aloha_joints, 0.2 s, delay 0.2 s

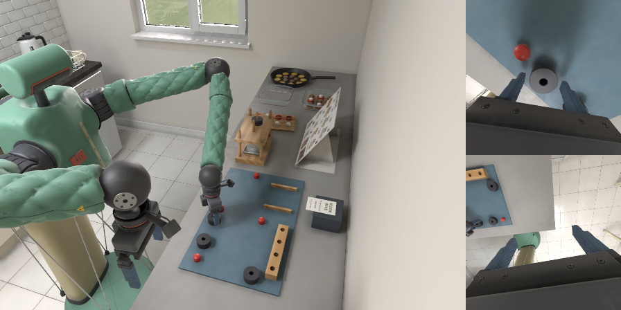R joints -14 124 24 106 123 -86 27, 653 -489 1311, 0 0 -100, 0 -100 0, 110. L joints 104 27 -120 116 -89 63 115, 643 16 903, 0 0 -100, 50 -87 0, 70. Torso joints 690. Base. Camera 935 -865 1900, -18 78 -60, 98 21 -3
[1.808, 0.474, -2.096, 2.017, -1.562, 1.105, 2.012, 0.64, -0.249, 2.165, 0.412, 1.857, 2.148, -1.504, 0.466, 1.00, 0.690, 0.000, 0.000, 0.000]

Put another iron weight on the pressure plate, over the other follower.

[1.787, 0.468, -2.105, 2.008, -1.584, 1.095, 2.018, 0.64, -0.247, 2.165, 0.412, 1.858, 2.148, -1.505, 0.466, 1.00, 0.690, 0.000, 0.000, 0.000]
